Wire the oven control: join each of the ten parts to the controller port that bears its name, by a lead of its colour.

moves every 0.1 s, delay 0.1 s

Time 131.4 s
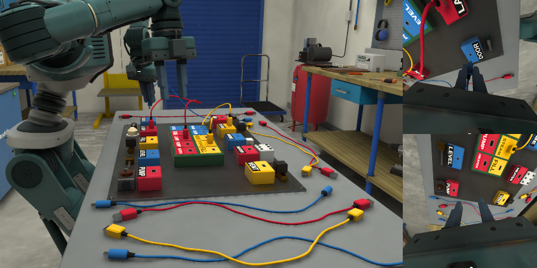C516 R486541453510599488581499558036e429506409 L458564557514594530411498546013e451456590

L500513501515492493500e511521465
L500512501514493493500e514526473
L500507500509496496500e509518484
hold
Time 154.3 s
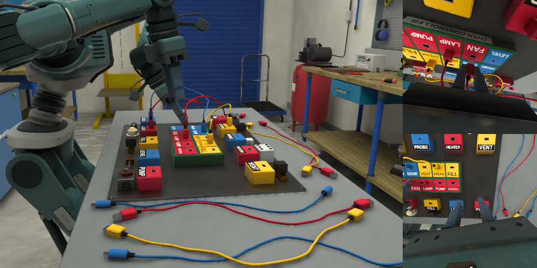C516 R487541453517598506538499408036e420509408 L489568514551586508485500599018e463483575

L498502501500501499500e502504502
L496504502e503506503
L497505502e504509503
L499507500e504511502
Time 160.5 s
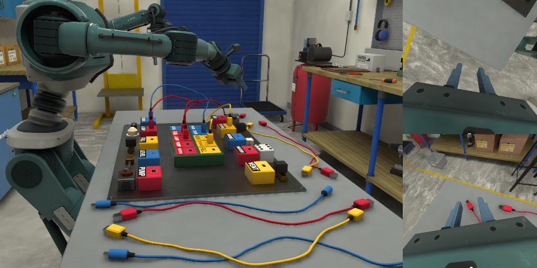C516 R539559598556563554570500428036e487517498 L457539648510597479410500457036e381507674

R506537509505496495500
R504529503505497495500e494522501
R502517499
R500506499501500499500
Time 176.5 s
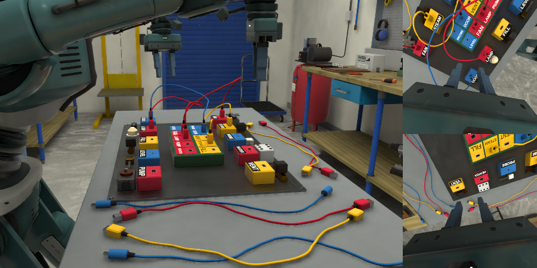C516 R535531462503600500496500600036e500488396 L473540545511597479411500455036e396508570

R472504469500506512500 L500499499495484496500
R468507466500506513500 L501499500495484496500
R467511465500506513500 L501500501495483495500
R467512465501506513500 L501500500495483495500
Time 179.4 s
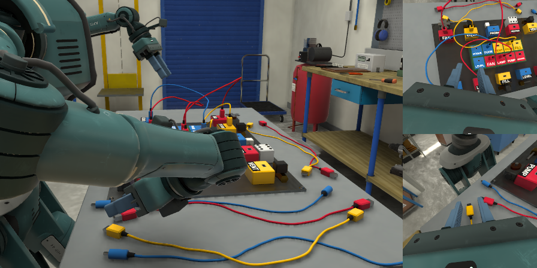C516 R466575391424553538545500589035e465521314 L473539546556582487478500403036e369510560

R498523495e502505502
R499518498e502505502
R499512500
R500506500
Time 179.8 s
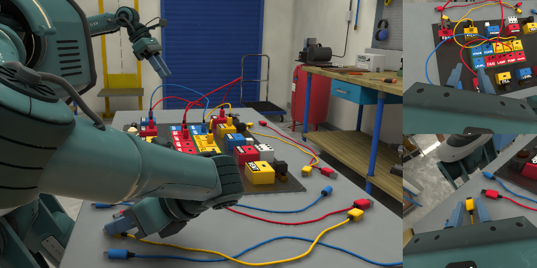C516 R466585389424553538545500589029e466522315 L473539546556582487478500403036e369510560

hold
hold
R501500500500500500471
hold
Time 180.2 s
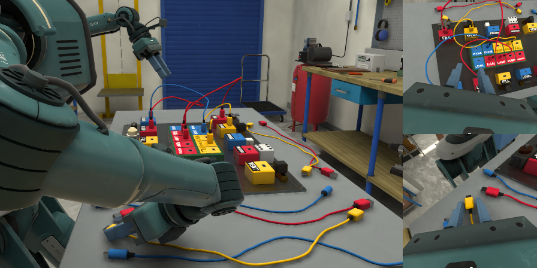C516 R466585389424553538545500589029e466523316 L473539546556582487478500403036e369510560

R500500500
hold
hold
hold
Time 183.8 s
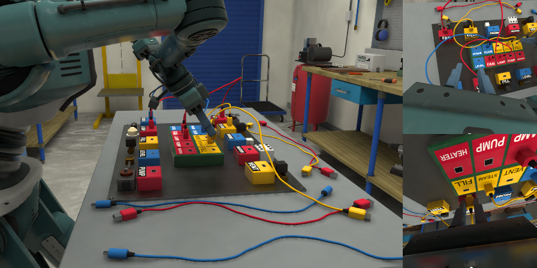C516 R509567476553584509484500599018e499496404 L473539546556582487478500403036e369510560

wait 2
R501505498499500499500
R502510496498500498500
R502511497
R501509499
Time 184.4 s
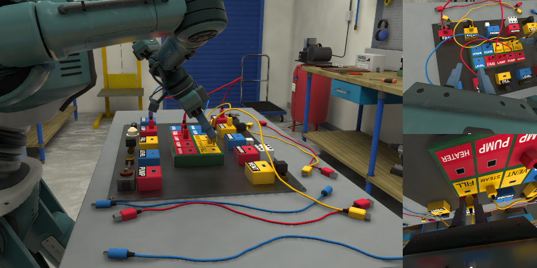C516 R510570475554584508484501599018e499497404 L473539546556582487478500403036e369510560

R500510500
R499513500
R501510500
R501507500
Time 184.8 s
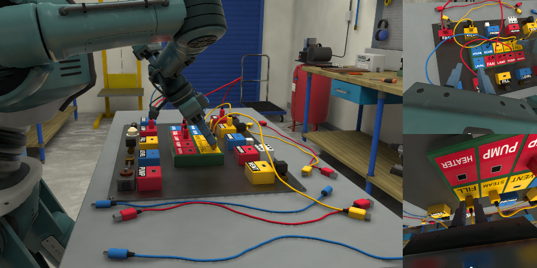C516 R510574475555583507484502599018e499499405 L473539546556582487478500403036e369510560

hold
hold
R501509500
R501512500
R501512500
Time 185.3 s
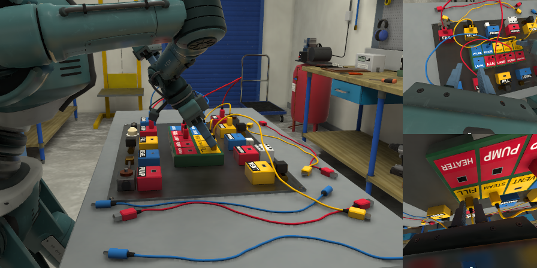C516 R510574475555583508484502599018e499499406 L473539546556582487478500403036e369510560

hold
hold
hold
R501506500
R501500500
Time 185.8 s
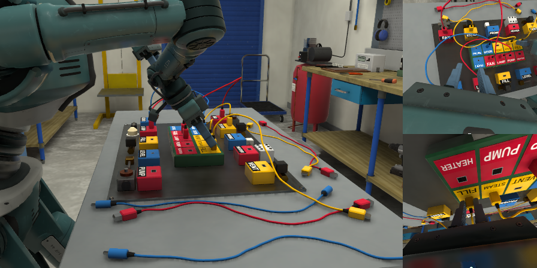C516 R510574475555583508484502599018e499499406 L473539546556582487478500403036e369510560

R501498500
hold
hold
hold
R501498500500501499510
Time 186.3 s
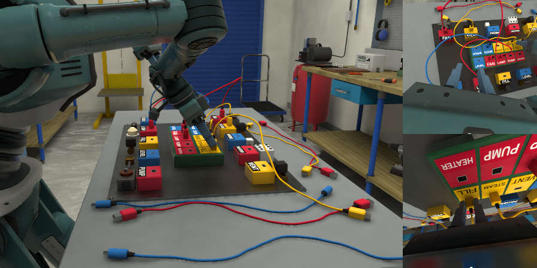C516 R510574475554584507484502599018e500499405 L473539546556582487478500403036e370511560

R501498500500501499507
R499499500500500500500
R499501500
R500499500
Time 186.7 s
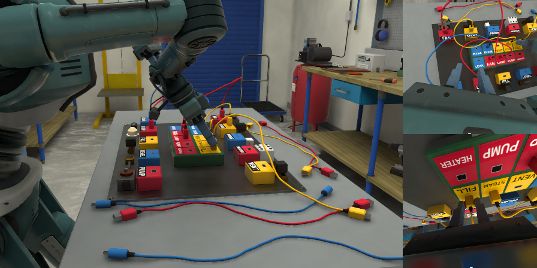C516 R510574475554584507485502599025e499499405 L474539546556582487478500403036e370510560

R500487500
R500473500500500501500
R500463500499499507500
R500458499498499514500
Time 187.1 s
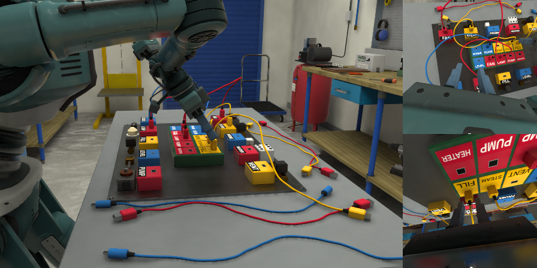C516 R510566475552585507484502599025e499493402 L473539546556582487478500403036e369510560

R500455499498499517500
R499454500498499518500
R500455500497499518500
R500459500497498517511
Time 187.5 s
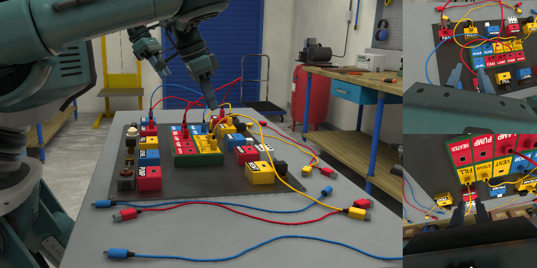C516 R510545475529596505483500599025e499487398 L473539546556582487478500403036e369510560

R500465500497498517500
R499471500497499516500
R499484501498499510500
R500495500
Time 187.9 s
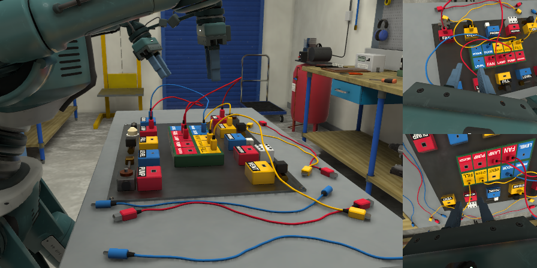C516 R510531475505600501481500598036e498486401 L473539546556582487478500403036e369510560

hold
hold
hold
hold
B499500495
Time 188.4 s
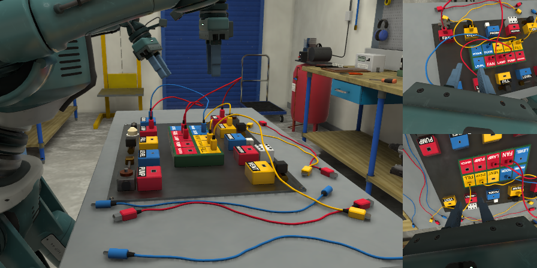C516 R510530475504600501480500598036e498486401 L473539546556582487478500403036e369510560

B496499482
B491498464
B487498449
B486498442
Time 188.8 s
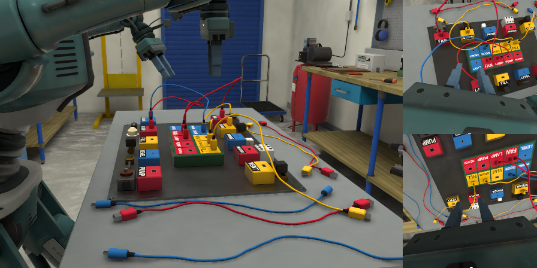C516 R510530466504600500488500599036e490486391 L479539540555582483470500405036e379510562

B486499443
B488499451
B492499466
B497499485
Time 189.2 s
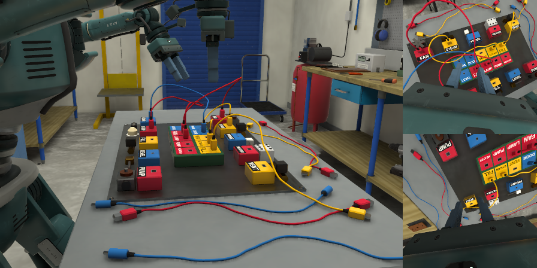C516 R508530447504600500504500600036e478486378 L489539525551582474455500411036e393510564

R501501501
hold
hold
hold
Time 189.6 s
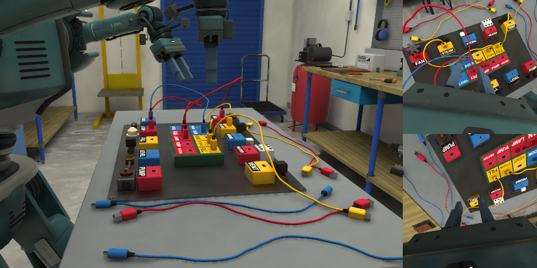C516 R508531446504600500505500600036e478486378 L490539524551582474454500411036e393510564

hold
hold
R495501485500503502500 L509497488499500499500
R490502470500505504500 L519493474499499497500
R488503459501506505500 L526492464499499497500
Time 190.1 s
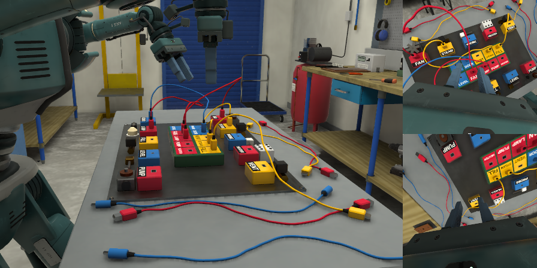C516 R506531442502600499508500600036e478486371 L493538520552581473454500411036e399510565

R486503454501506506500 L529492461498499497500
R485503453501506506500 L529493459498499497500
R485503452500506505500 L530494459499499497500
R484503451500506505500 L530496458499499497500
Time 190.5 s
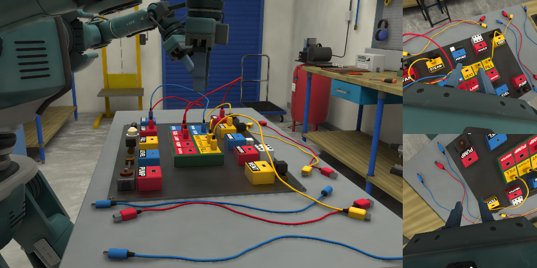C516 R500532422494600502518500598036e474489350 L506535503556578472456500410036e423507566

R484503452501506506500e481505455 L530496458498498496500
R484503452501506506500 L531497458498498496500
R485503451501506505500 L531498459499499496500e552496480
R485503451501506505500 L530500459499499497500
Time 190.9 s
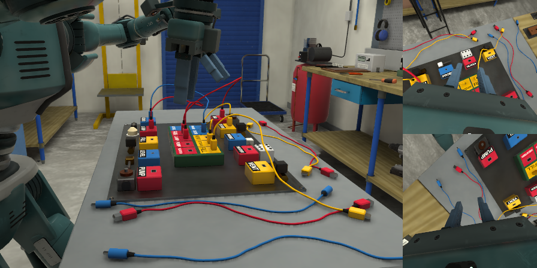C516 R492534401486599504527500596036e465492330 L519534484560574472458500409036e448506560

R485503452501506505500 L530500458498499497500
R485503453501506505500 L530502458498499496500
R484503452501506505500 L530504459499499496500
R484503452501506505500e464508471 L530505459499499497500
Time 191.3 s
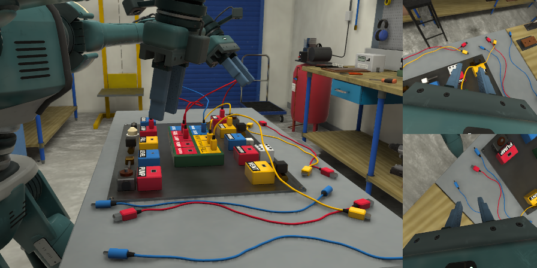C516 R486535379480598508536500593036e450497314 L533534465565571471459500409036e468507547

R485503452502506505500e462506474 L530506459499499497500
R485503452502506505500 L530508459498499496500
R484503452502506505500 L530510460498499496500
R484503452502506505500 L530512460499499496500
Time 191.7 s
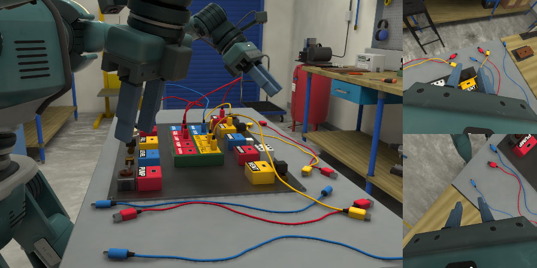C516 R479536360475596513544499590036e438499306 L545536449568567471460500408036e479508534

R485504452502506505500 L530514460499499496500e521505459
R486504453502506505500 L529516461499499496500e517507460
R486503455502506505500 L529518463499499496500
R487502462502506504500e476502495 L528523464498499497500
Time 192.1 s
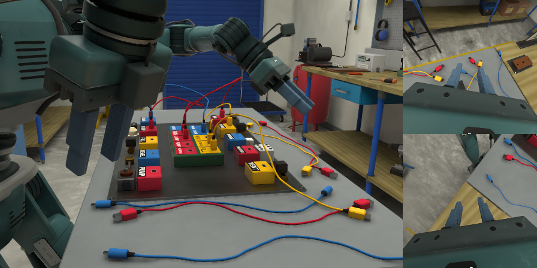C516 R472538339469593520552499585036e423504300 L558542431572563471462500408036e488512516

R490502470502506504500e483496498 L526528466498499497500
R495501483e491495499 L524533470499499496500
R499500494e497497500 L521537474499499496500
L516540480499499496500
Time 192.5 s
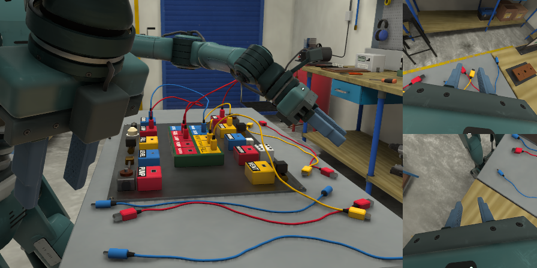C516 R468539326466591525558500581036e415503299 L570556413576559470463500407036e492521493

L511541487498499497500
L506536494498499497500
R500500501500501500500 L503528498499499497500
L501516500
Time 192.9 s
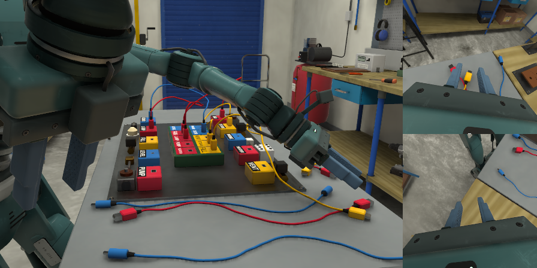C516 R468539326466591525558500581036e415503299 L574572408579554470465500406036e490531486

R500500500500500500500 L500505501500500499500
hold
hold
hold
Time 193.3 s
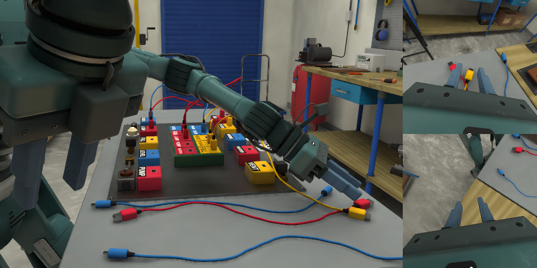C516 R468539326466591525559500581036e415503299 L575575408579553470465500406036e490532486

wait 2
L503510497500500500497
L504519494500499500500
L503520494
L501515497
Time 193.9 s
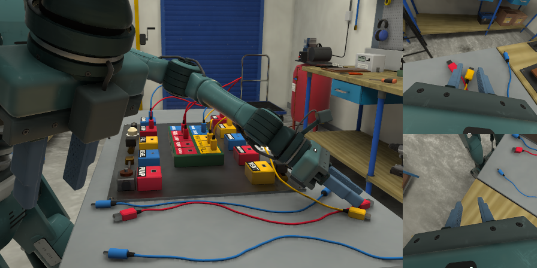C516 R468539326466591525559500581036e415503299 L576580406580553471466500406033e488535481

L500510500
L500506500
R500500500
hold
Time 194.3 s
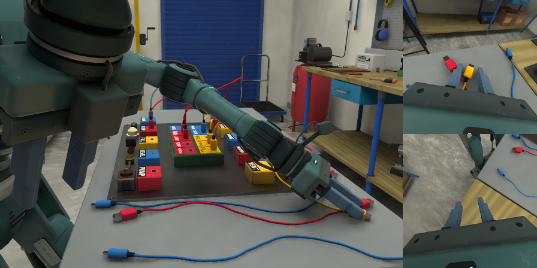C516 R468539326466591525559500581036e415503299 L576583406580553471466500406033e487536480

hold
L500501501500499500467
hold
hold
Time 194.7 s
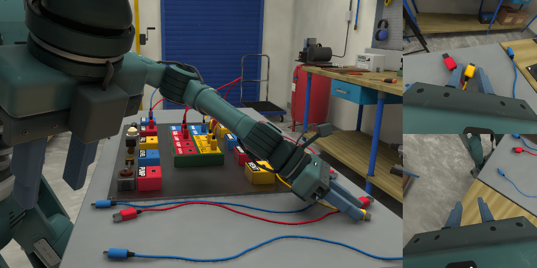C516 R468539326466591525559500581036e415503299 L576584406580553472467500406028e487537479

hold
hold
hold
hold
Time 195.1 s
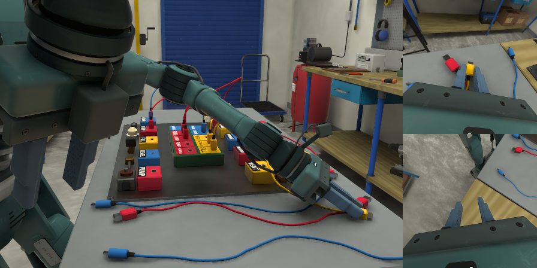C516 R468539326466591525559500581036e415503299 L576584406580553472467500406018e487537479

hold
hold
L499485501502499505500e506484501
L497470504503497510500
L490460510504496513500
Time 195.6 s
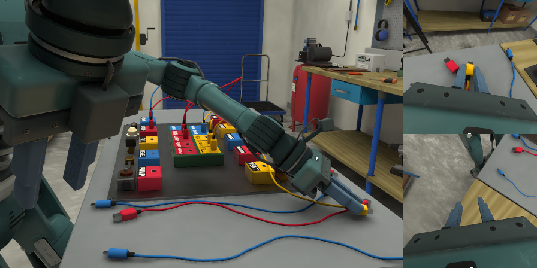C516 R468539326466591525559500581036e415503299 L575578407577559475469500405018e489531480

L483458515504496513500
L476459521504496513500
L471464526504496513500
L468468529503496513500
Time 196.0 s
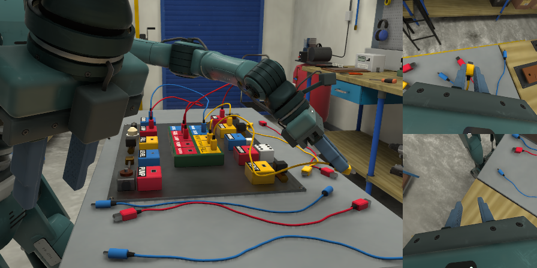C516 R468539326466591525559500581036e415503299 L565560415565574483474500403018e492519491

L466472531503496513500
L464476532503495513500
L462479533503495513500
L461483534503496513500
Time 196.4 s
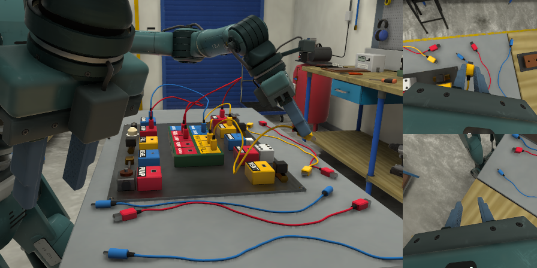C516 R468539326466591525559500581036e415503299 L549549429550586489480499402018e492513503

L461485535503496513500
L460487535503495513500e493489528
L460488535502495513500
L460490536502496514500
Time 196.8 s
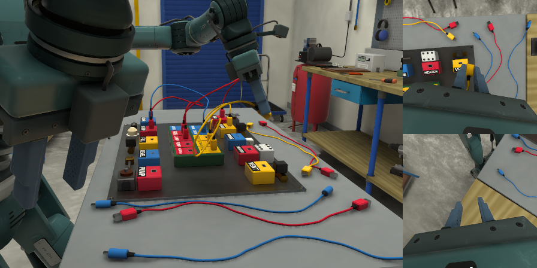C516 R468539326466591525559500581036e415502299 L531543444534594495486499401018e488508516

L459492536502496514500
L459493536501495513500
L459495536501495513500e482489532
L459497536502495514500e480486532
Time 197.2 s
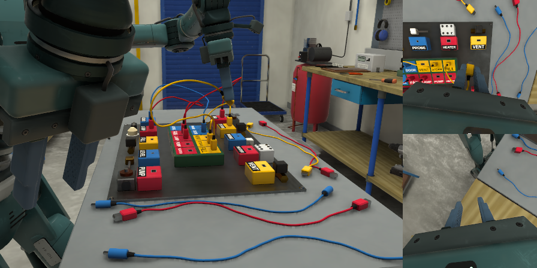C516 R468539326466591525559500581036e415502299 L513540459515599498492499400018e482506530

L458498536501495514500e477489532
L458501536501496514500e474494533
L459502536500496513500
L459505536500495513500
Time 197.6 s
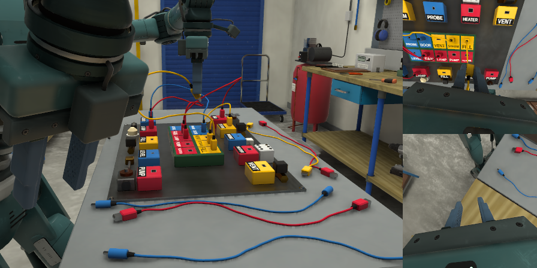C516 R468539326466591525559500581036e415502299 L497540473497600500497499400018e474503540

L459508535500495514500
L459512535500496514500
L460517533500496513500
L465526530500495513500
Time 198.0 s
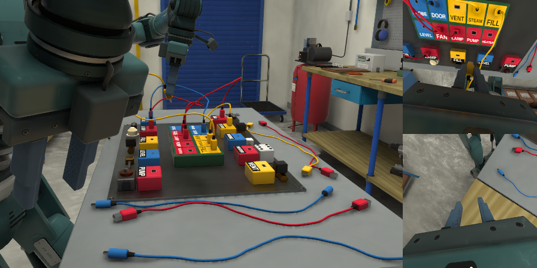C516 R468539326466591525559500581036e415502299 L476545490476597498504499400018e455507556

L471534525500496513500
L480538517499496513500
L489538509499496513500
L496533503499496513500
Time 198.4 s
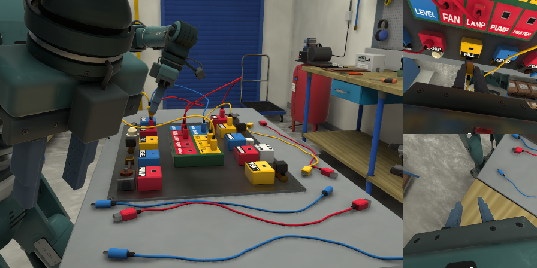C516 R468539326466591525559500581036e415502299 L467561498456590494511499401018e445512561

L500524500499497511500
L500512500499498506500
L500504500
hold
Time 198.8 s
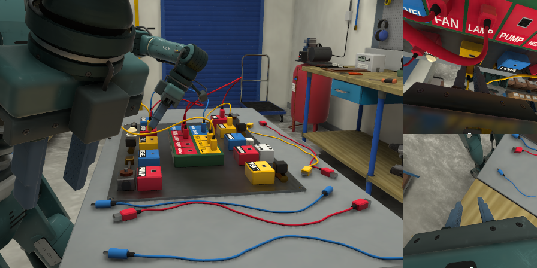C516 R468539326466591525559500581036e415502299 L467568498447585492514499401018e447514560

hold
hold
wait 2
L502504500
L503509500500499500500
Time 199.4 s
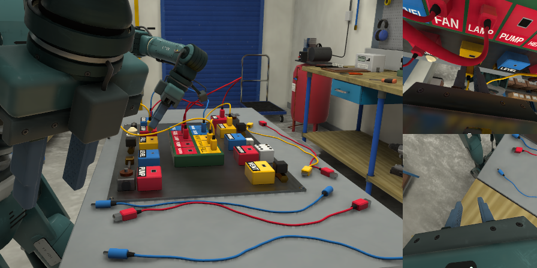C516 R468539326466591525559500581036e415502299 L467568498448585492514499401018e447514560

L502509499
L501508499
L500510500
L500513500e501500500
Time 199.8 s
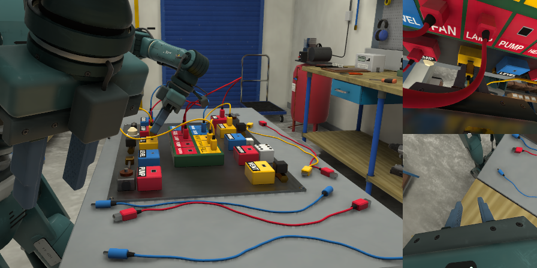C516 R468539326466591525559500581036e415502299 L468573498448585491515499401018e448516559

L500509500
hold
hold
L500508500
L500511500
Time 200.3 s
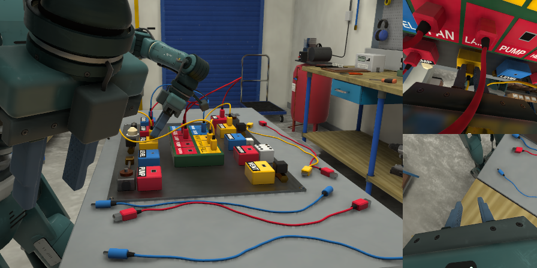C516 R468539326466591525559500581036e415502299 L468575498447584491515499401018e449515559

hold
L500512501
hold
hold
L500505500
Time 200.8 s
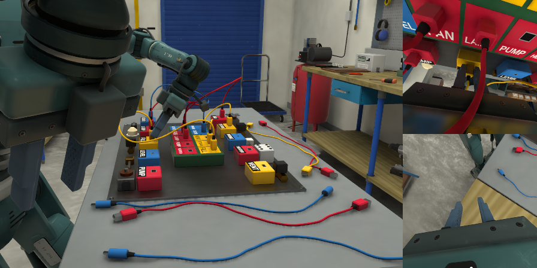C516 R468539326466591525559500581036e415502299 L468575498447584491515499401018e449515559

L500499500
L500498500
hold
hold
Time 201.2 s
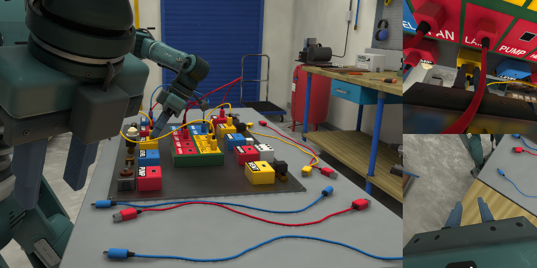C516 R468539326466591525559500581036e415503299 L468575498448585491515499401018e448515559

hold
L500498500500500501510
L500498500500500501507
hold
